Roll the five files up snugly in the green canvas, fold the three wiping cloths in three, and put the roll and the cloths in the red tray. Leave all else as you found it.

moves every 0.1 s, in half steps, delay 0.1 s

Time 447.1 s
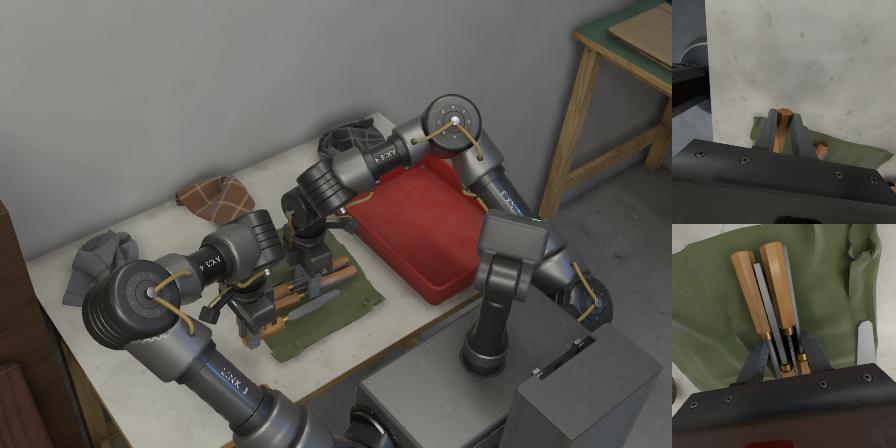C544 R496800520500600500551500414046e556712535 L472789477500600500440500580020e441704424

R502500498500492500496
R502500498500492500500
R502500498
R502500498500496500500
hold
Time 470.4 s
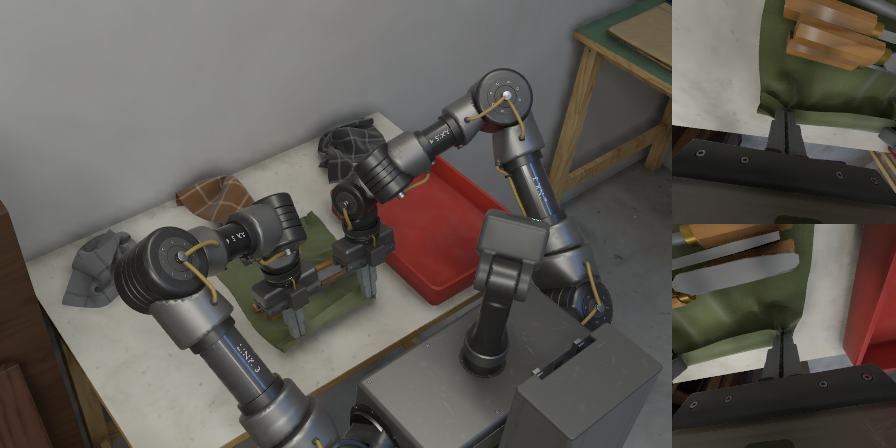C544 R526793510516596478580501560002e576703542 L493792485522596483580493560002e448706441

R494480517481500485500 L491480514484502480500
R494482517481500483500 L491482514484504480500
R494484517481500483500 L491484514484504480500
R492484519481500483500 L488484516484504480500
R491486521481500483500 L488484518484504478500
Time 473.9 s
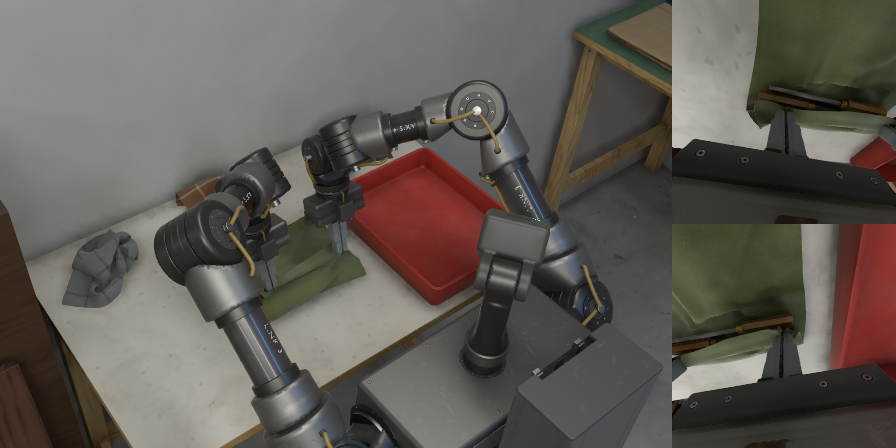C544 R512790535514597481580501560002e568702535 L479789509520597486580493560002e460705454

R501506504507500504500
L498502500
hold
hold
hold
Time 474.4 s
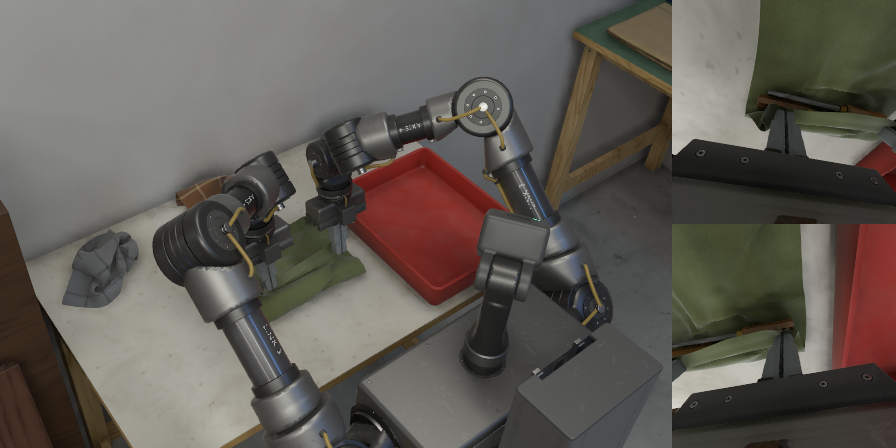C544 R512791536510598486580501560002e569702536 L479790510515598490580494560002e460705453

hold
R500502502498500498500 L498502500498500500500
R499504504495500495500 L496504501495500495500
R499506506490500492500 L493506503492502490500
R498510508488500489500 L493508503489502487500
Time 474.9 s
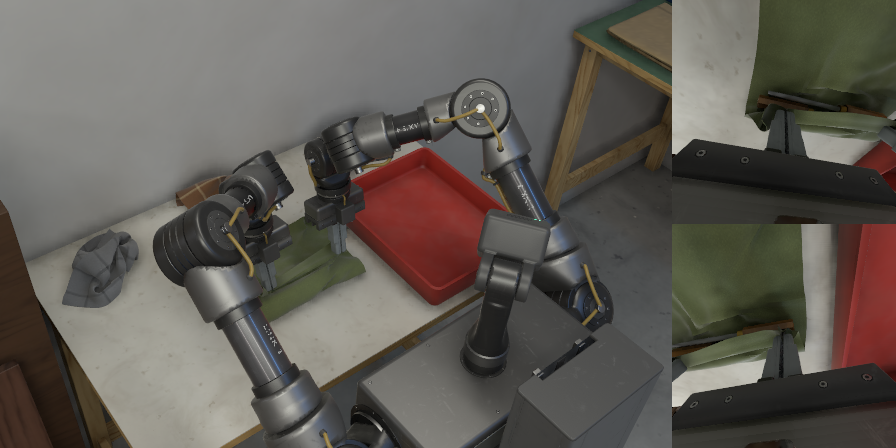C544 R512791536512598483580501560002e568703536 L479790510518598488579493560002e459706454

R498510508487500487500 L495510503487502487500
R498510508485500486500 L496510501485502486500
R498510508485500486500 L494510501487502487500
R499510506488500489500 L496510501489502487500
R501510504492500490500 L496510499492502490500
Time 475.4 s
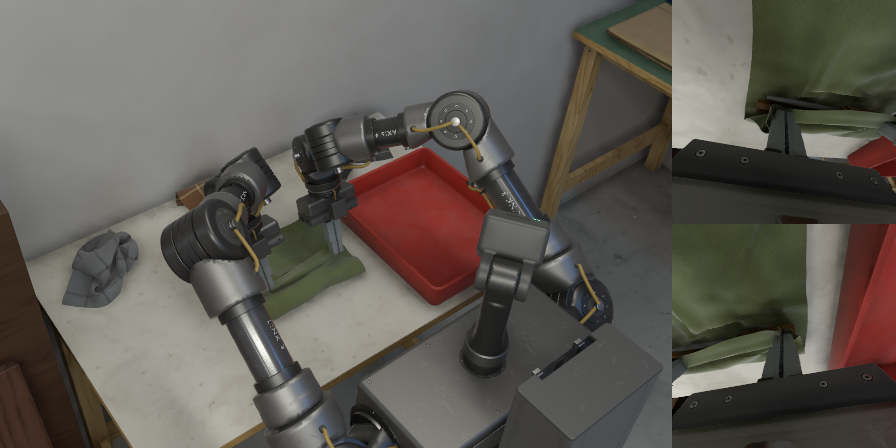C544 R511793537522593470580501560002e560708535 L478793511530593477579489560002e461710460

R502506502494500492514 L497508497494502492515
R503504503497500495506 L497504497495500497506
R505502505500500498512 L497502497498500500511
R505502503 L498500498
R505500503500500500519 L497500495500500500517
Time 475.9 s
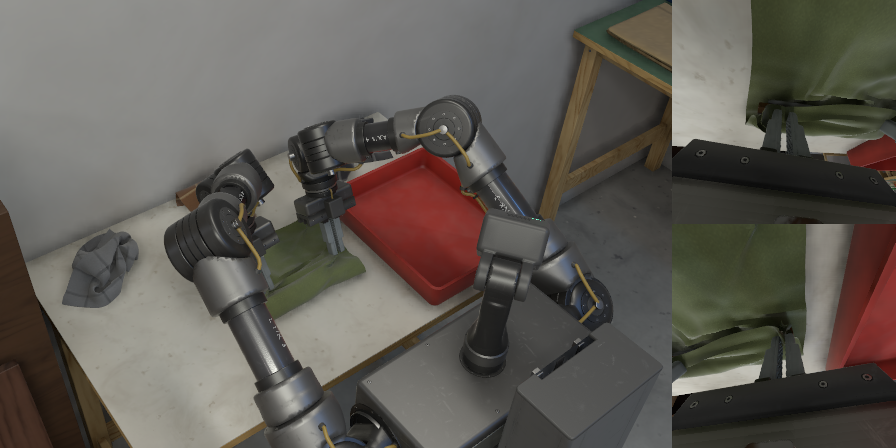C544 R511794538525591466580500560013e556711534 L477794511535590474579487560006e461713462

R505498503 L493498494
R505496505 L491498496500500502500
R501492506505498503500 L492492500503500505500
R497488505511500507500 L495488503506500510500
R494482507514500511500 L494482507511498517500
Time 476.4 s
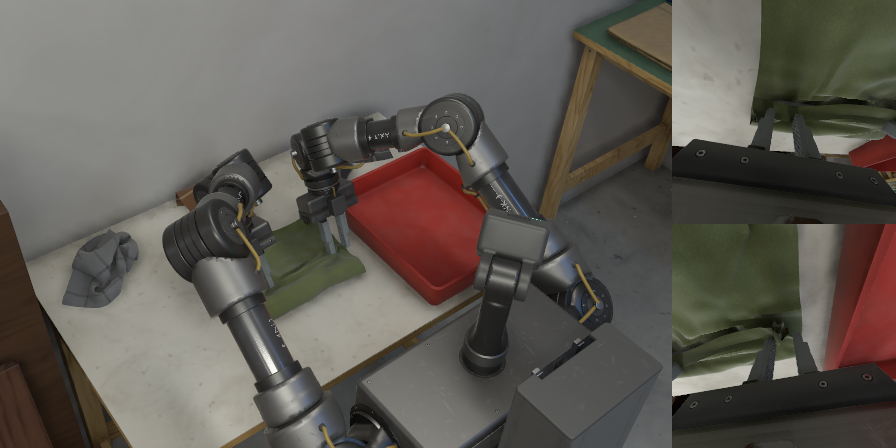C544 R512794539525591467580500560026e557710534 L475793510533591474579488560026e461712461

R492478510517500514505 L493480511514498522505
R489480514521500517500 L489480514517498524500
R485484513523500517500e529484509 L486484517517498524500
R483488513523500515497e523492509 L484486517516498522500
R482492515519500515500e518492504 L485492519514500520500
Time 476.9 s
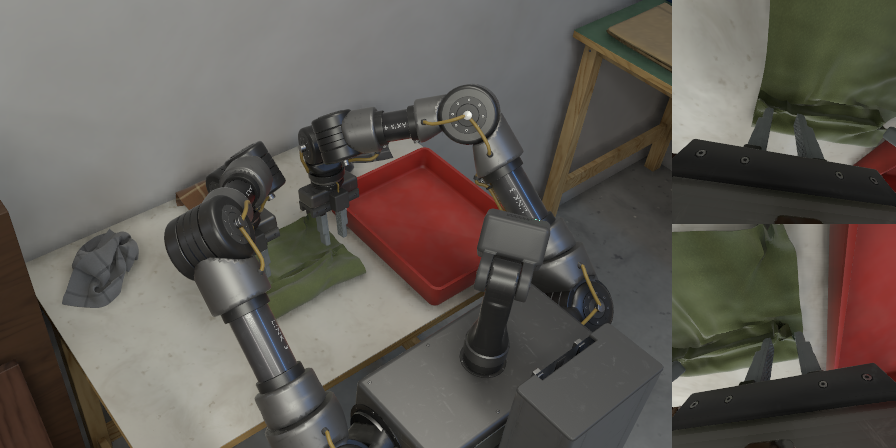C544 R509789542512598484580500560031e564705534 L473789514515598487580496560031e463706457

R485494513516500512500e515490499 L488496516513500517500
R490496508510500508500 L492496510510500512500
L495498505505500507503
R498500502502500500500
R500502500502500500500 L500500502500500500495
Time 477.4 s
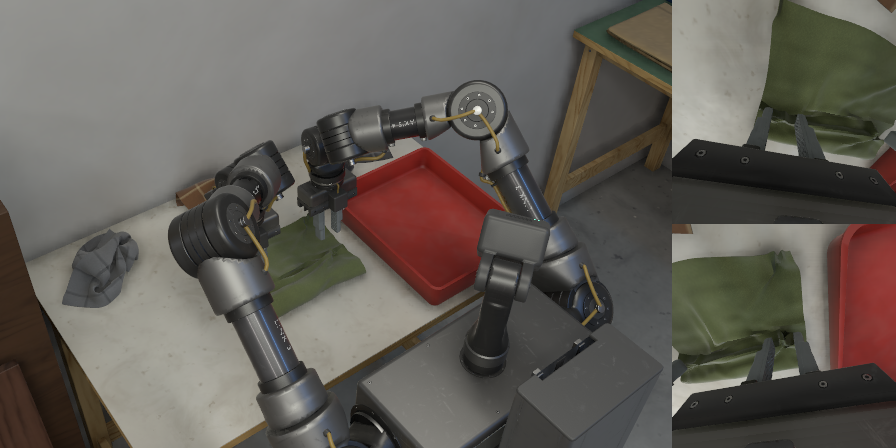C544 R506788545504600494580500560028e567703535 L470788517504600495580500560034e465703455

R500500500
hold
hold
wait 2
R496500507502500502500 L492500506502500502500
R492502517503500503500 L484500517503500503500
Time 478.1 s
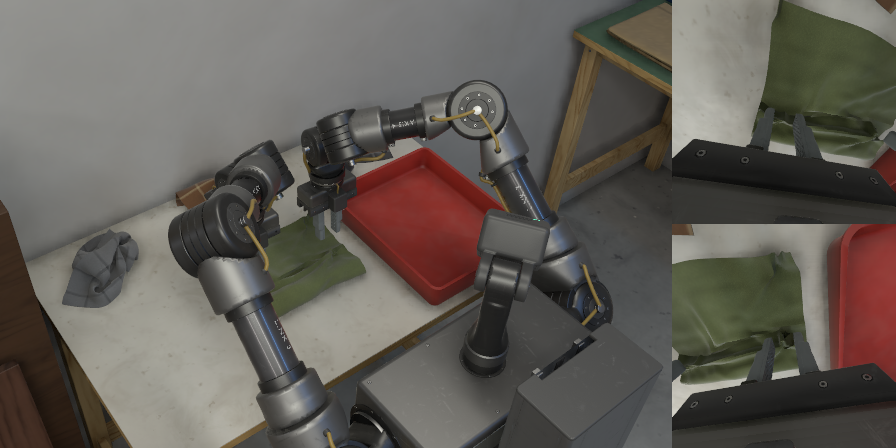C544 R506788545504600495580500560028e567703535 L470788517504600495580500560028e465703456

R485502529505500503500 L475502529505500505505
R480504536507500504500 L467504538507500506500
R476504542507500506500e483522511 L462506541507500506500
R476506544e480532516 L460506542505500503500e499532531
R478510544e474536515 L461508545503500503505e501542541
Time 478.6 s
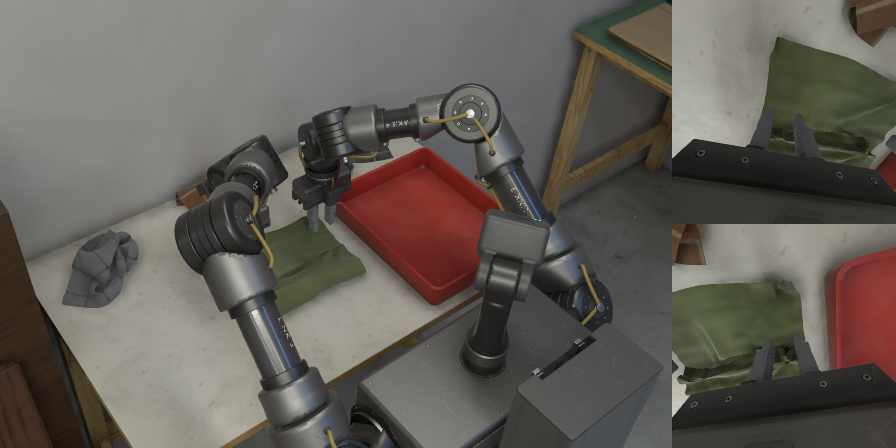C544 R502788552501600499580500560028e564705535 L464788524501600499580500560028e467706459

R478514542e470532506 L461512545502500500504e506546544
R479514538e470532504 L464516541500500500497e514544546
R482514533502500500500e470532504 L469516536e519540541
R486512526 L477512528
R492510519 L483510521
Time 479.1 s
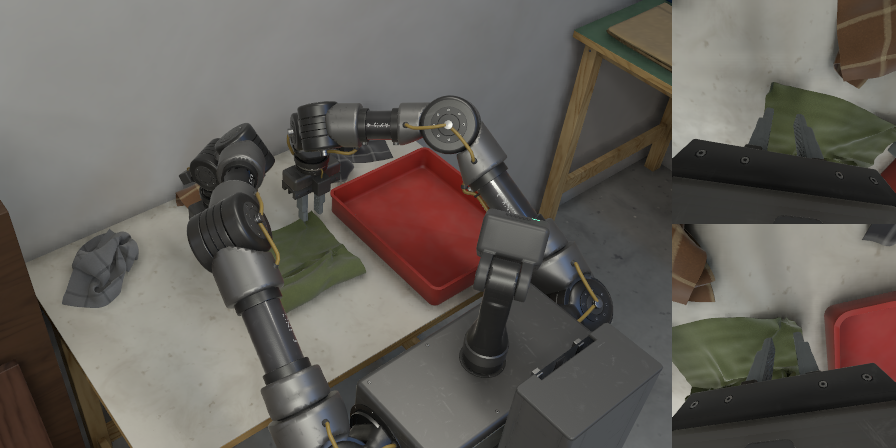C544 R497792562500600500580500560028e557714538 L454791535500600500580499560030e469716470

R494504509 L490504510
hold
hold
hold
hold
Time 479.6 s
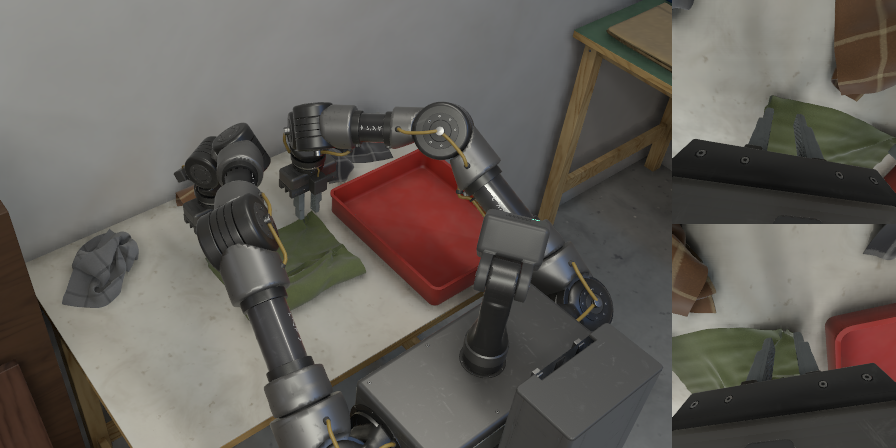C544 R495793565500600500580500560028e555716537 L452792537500600500580500560030e471719473

R500506502 L500506502
R497512503 L497514503
R495522503 L495522505
R493528503 L494528507
R496530501 L495530505
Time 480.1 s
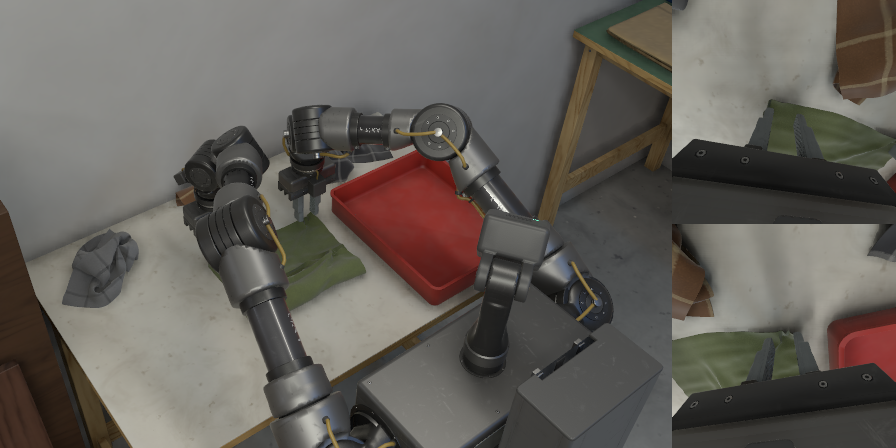C544 R495796565500600500580500560028e554718538 L451796538500600500580500560030e470721474

R498528502 L498530502
R500522500 L500524500e485520503
R500516498500500500495 L502518500500500500495e490520506
R498508500
R498506498500500500494 L502506500500500500490
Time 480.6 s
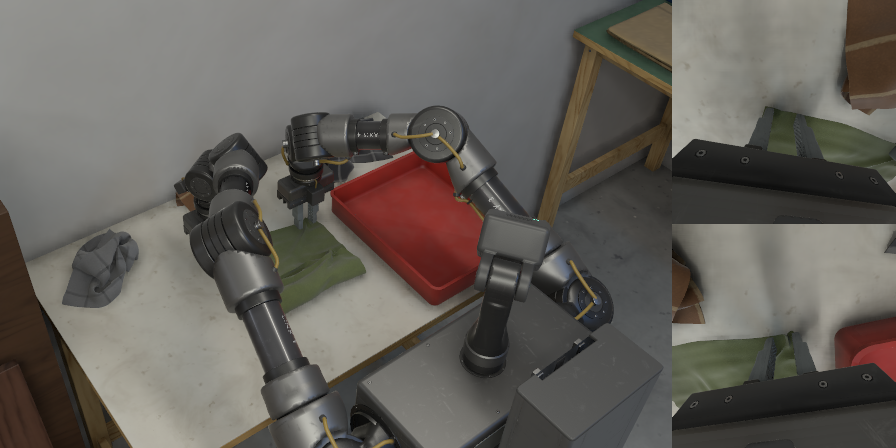C544 R494801565500600500580500560023e554721540 L451801539500600501580500560030e468726475

R497506497 L502506502
R497506497498500500495 L503506503500500500494
hold
R496506499498500500496 L503506503498500500496
L503506503
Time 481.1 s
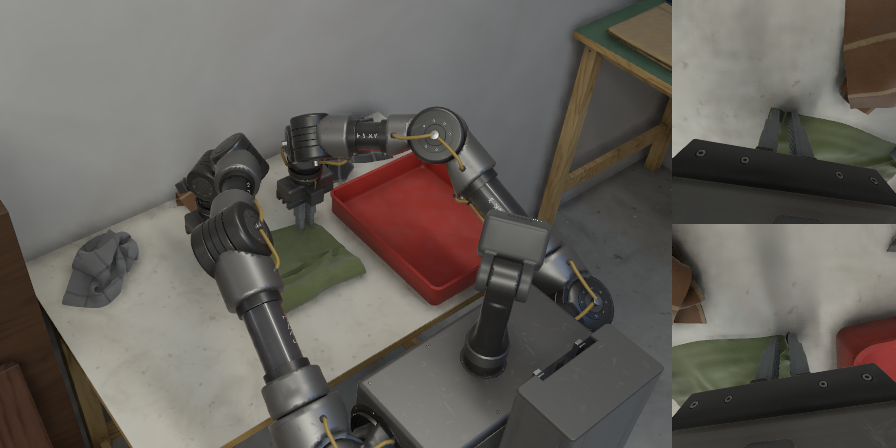C544 R494801565500600500580500560009e553721540 L451801539499600501580500560010e468726475

R497506497500498500497 L503506503500500500497
L503506503
R497506497500500500495 L502506502500500498495
L503506505
R496506499
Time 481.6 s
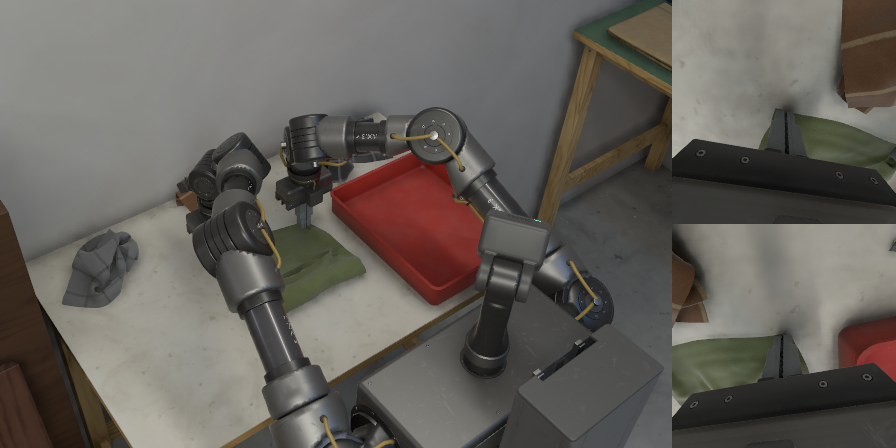C544 R493801565500600501580500560002e553721540 L452801539500600501580500560002e469726476

hold
hold
hold
R498500498 L502496500502500502500
R500490498502500502500 L502488498503500503500
R501478496505500505500 L503474495505500503500
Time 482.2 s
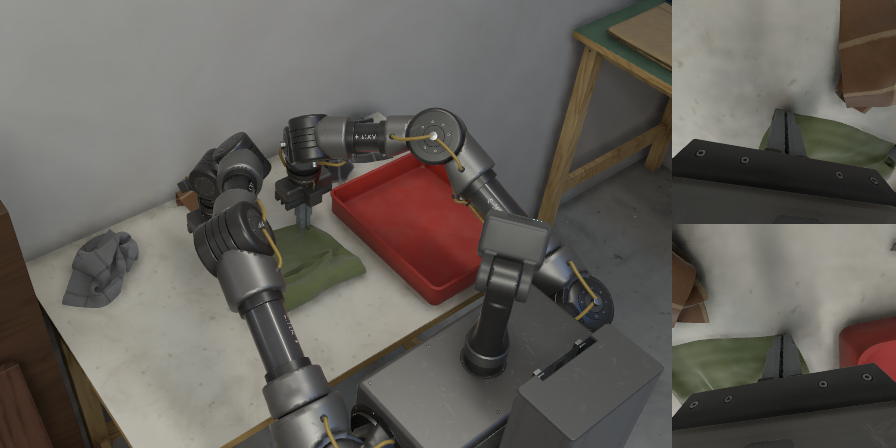C544 R493801564500600500580500560002e553721539 L452801540499600501580500560002e469726476

R506466493509500506500 L507462489507500506500
R507460489511500507500 L507454485508500508500
R507458487510500508500 L509456486510500508500
R507462487510500508500 L510456484511500507500
R509464486510500508500 L510458482511500507500
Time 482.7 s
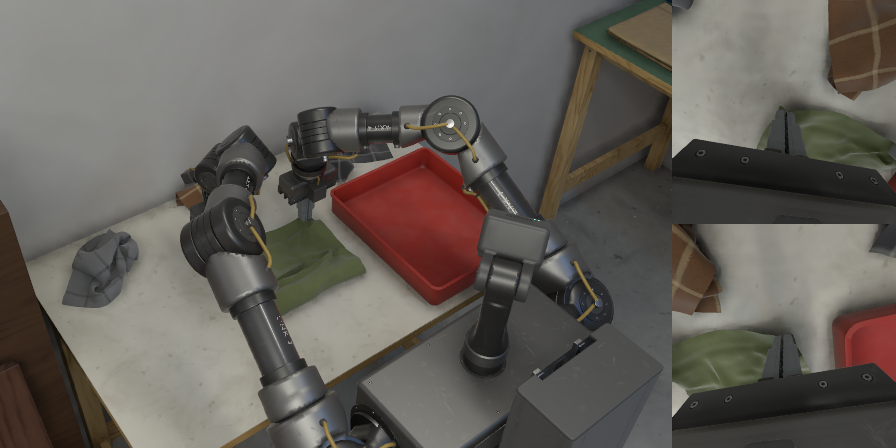C544 R494793563494600508580500560002e559714540 L454792537494600508580500560002e465717468

R510462484510500508500 L513458480511500507500
R513464480511498507500 L513460478510500508500
R513466480509500506500 L515462477510500508500
R513466478508500508500 L516464475509500506500
R515468477508500508500 L518466473509500506500
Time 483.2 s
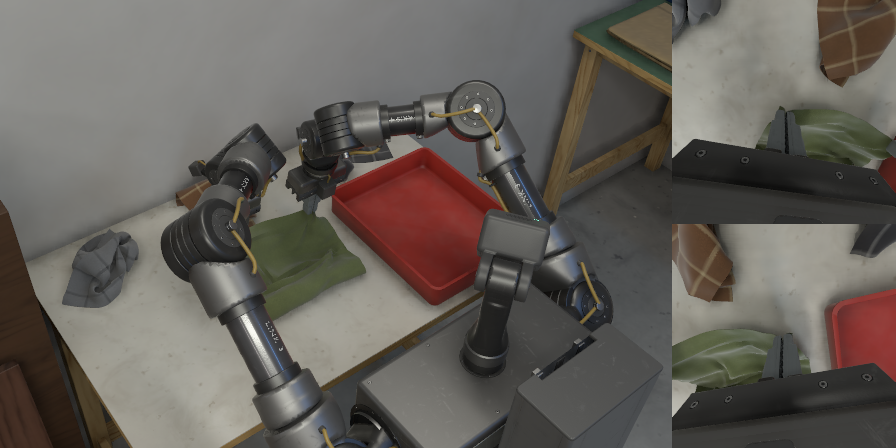C544 R496785559488598516580500560002e568706539 L457783533488598516580500560002e461708458

R518468475511500507500 L519466471509500506500
R518472473509500506500 L522468468508500508500
R519472471509500506500 L520470467509500506500
R519476471509500506500 L522476466507500506500
R521478470507500506500 L524480466507500506500
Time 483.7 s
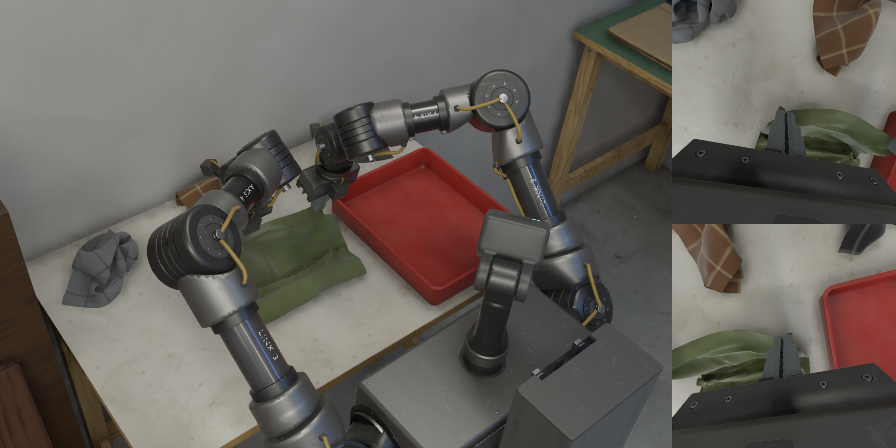C544 R501777552481595525580500560002e576700538 L462774525481595525580500560002e458702448

R522482468507500506500 L524482464507500506500
R523484468507500506500 L524482464507500506500
R524486466507500506500 L527486463507500506500
R524488466505500503500 L527488463507500506500e505480468
R524492466505500503500 L527494463505500503500e505480470
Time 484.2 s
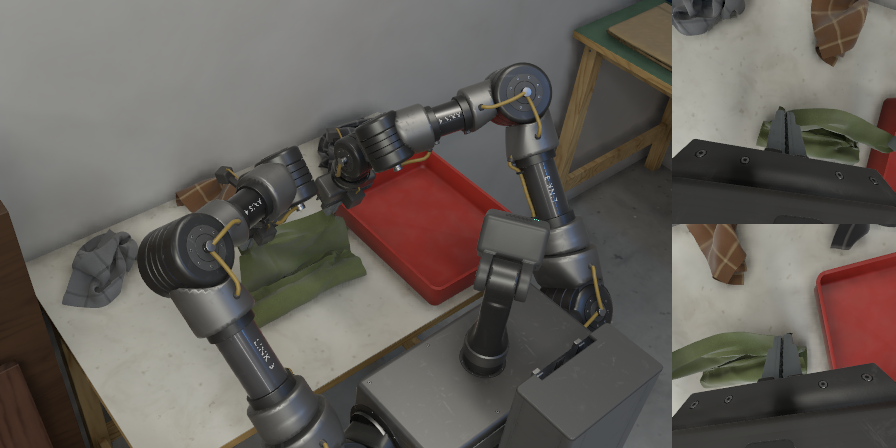C544 R507772544476592531580500560002e582695536 L468769516476592532580500560002e457697439

R526496465503500503500 L527496463503500503500e503484476
R526500467503500503500 L524500464e502490482
R523502470 L523504468502500502500
R517504477 L518506475
R512504482 L512504482
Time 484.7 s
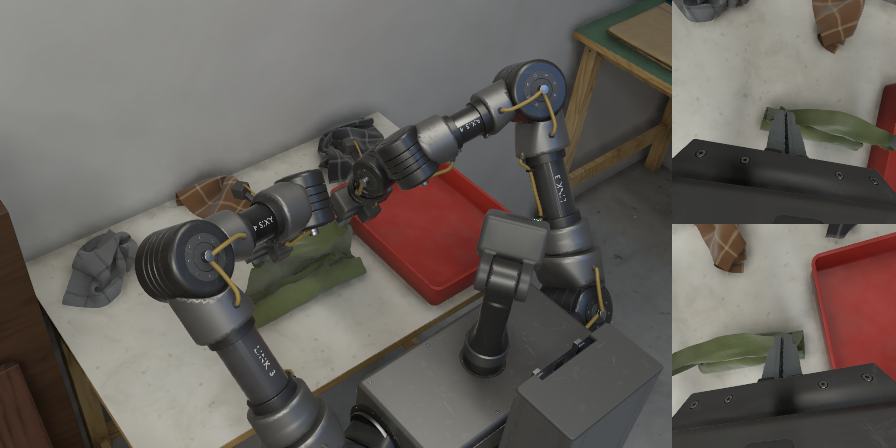C544 R513771536474590535580500560002e587692533 L475768507474590535580500560002e458693433

L506502491
hold
R500500500
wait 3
R500500500502500500500
R502500498 L502500498
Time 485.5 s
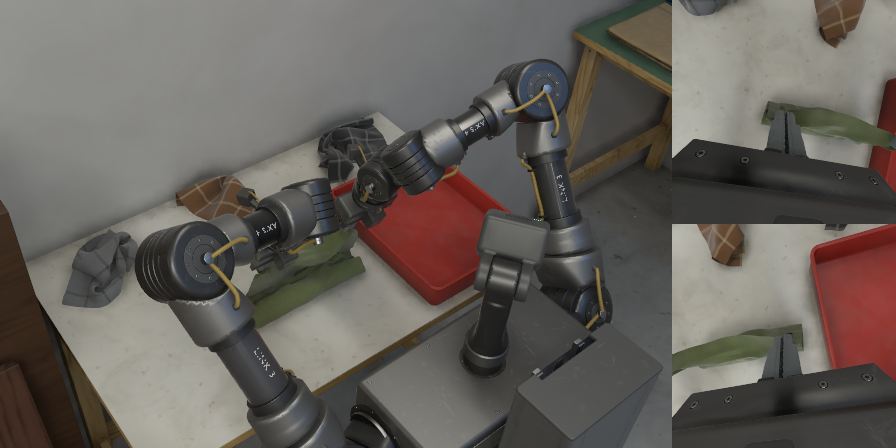C544 R514771533474590535580500560002e587691533 L476769505473590535580500560002e458693432

R506502493 L506502493
R509504488 L509504486
R514508485 L512508482
R514512483 L515512479
R514514483498500500500 L515516479498500498500
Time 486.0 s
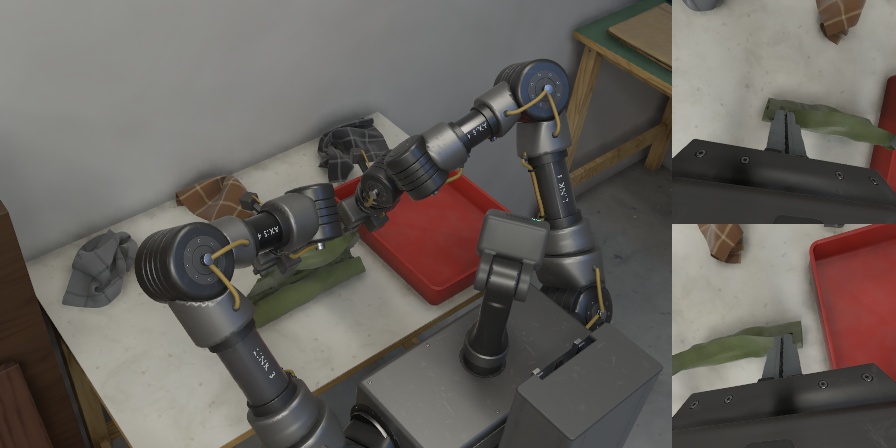C544 R516772531474590535580500560002e587691532 L478770502473590535580500560002e458693432

R514516483497500497500 L515518479497500497500
R514520483495500497500 L515522481495500497500
R512522484495500497500 L514524483495500497500
R511522486495500495500 L514526485495500497500
R511522486493500494500 L512526484495500495500
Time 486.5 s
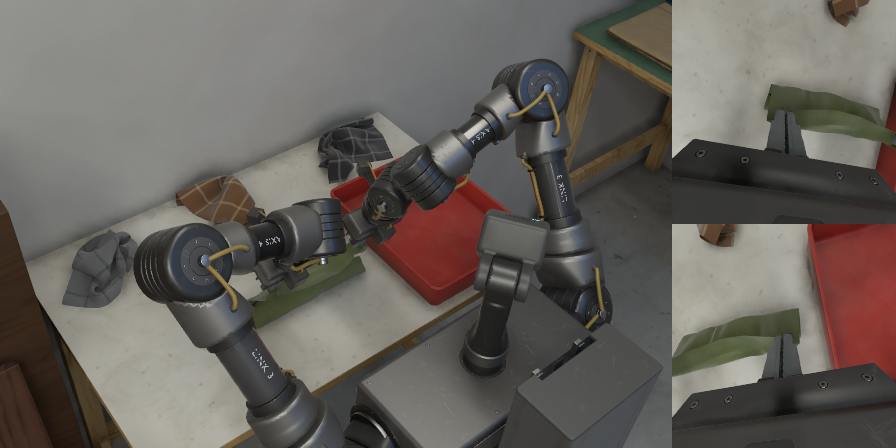C544 R519777527475591533580500560002e587692533 L482775497475591533580500560002e458693432

R509524486493500494500 L510526484493500494500
R509524488493500496500 L507528485493500494500
R508526490493498494500 L509528488493500494500e496508509
R510526490493500494500 L509528488493500494500
R510526490493500494500 L509528488493500494500
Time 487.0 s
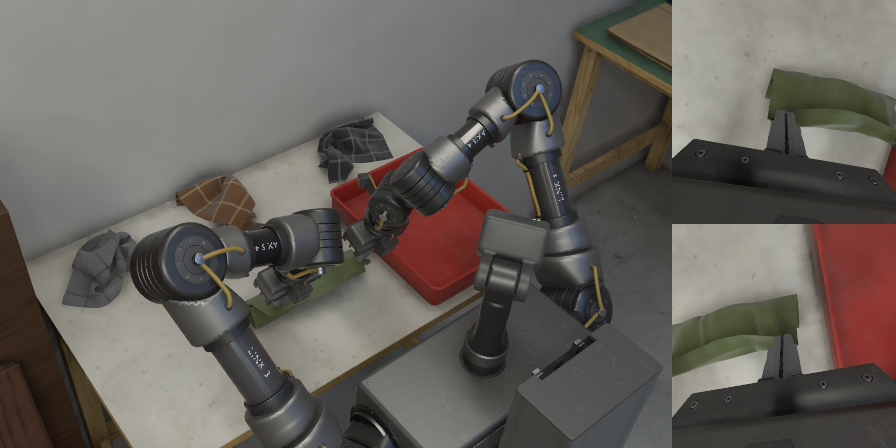C544 R522783524479594528580500560002e585694536 L484782494479594528580500560002e456696435

R508526490493500494500 L507528487493500494500
R506524491493500494500 L507526489493500494500
R506520491493500496500 L506522491493500496500
R506514493495500497500 L506516493495500497500
R505508497 L505510497
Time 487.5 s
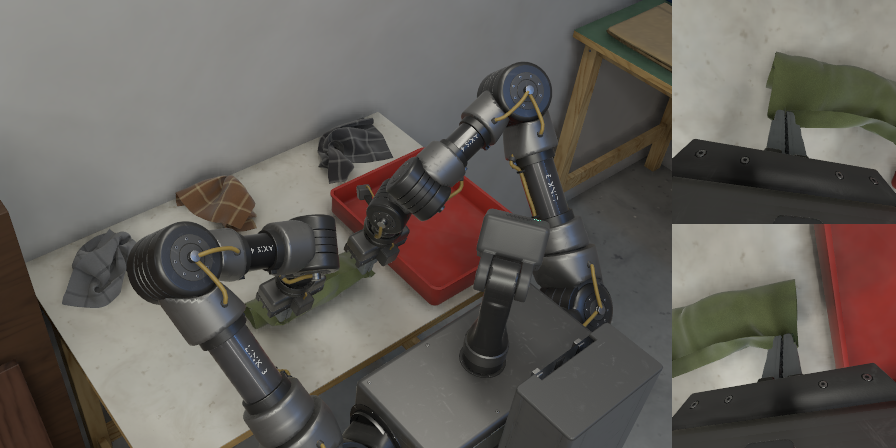C544 R524789522484596523580500560002e582698539 L486788491483596523580500560002e454699438

R502504498
hold
hold
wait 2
R500500498 L500500498
R503502497498500500500 L501502496498500500500
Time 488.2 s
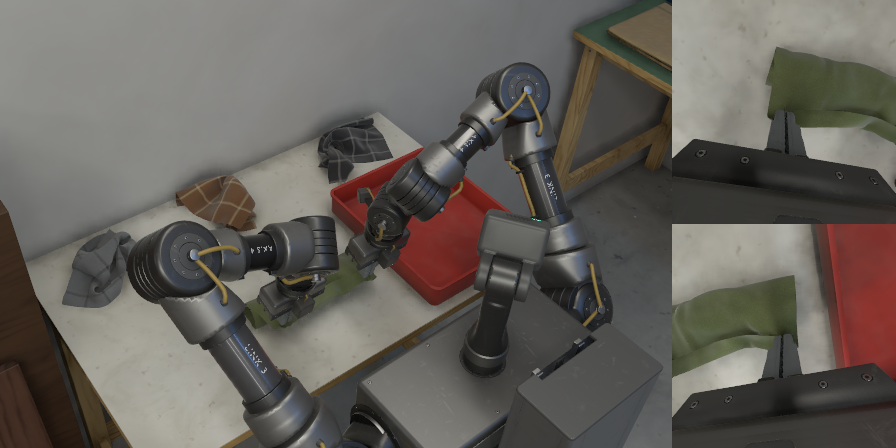C544 R524791521485597521580500560002e582699539 L486790490484596521580500560002e454700439

R505504495 L503502495
R505504495497500497500 L503504495497500497500
R505504495 L505504495
R505504495497500497500 L503504495497500497500
R505504495 L503504497
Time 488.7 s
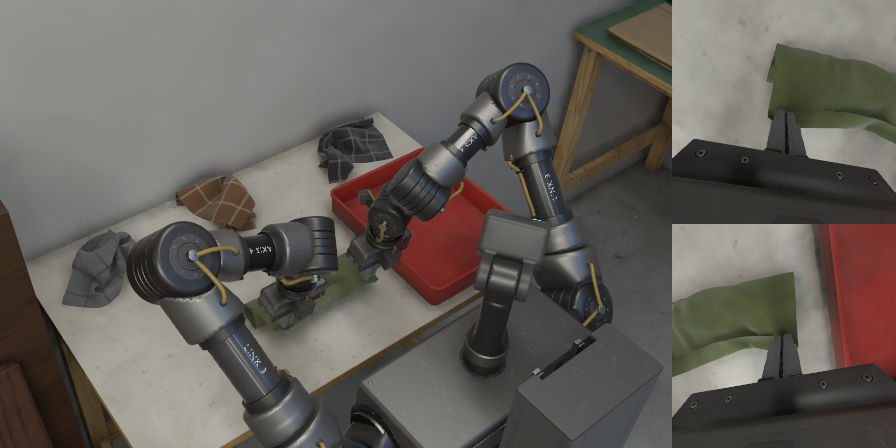C544 R525791520486597519580500560002e582699540 L487791489485597519580500560002e453700439

L503502497
hold
hold
L500500500
hold
